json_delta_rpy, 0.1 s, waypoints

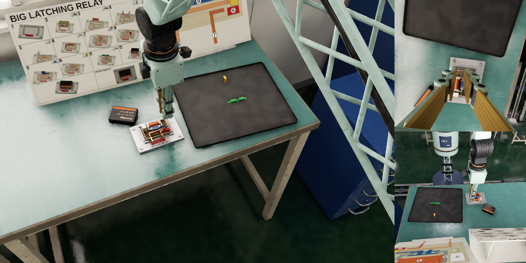R 844 183 85, 0 0 -100, -100 -1 0, 17. Camera 134 393 975, 54 -24 -81, -38 -92 2

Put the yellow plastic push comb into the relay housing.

{"arm": {"position": {"x": 55.5, "y": -153.0, "z": 0.0}, "rotation": {"roll": 0.3, "pitch": 0.0, "yaw": 0.1}, "grip": 0.17}}
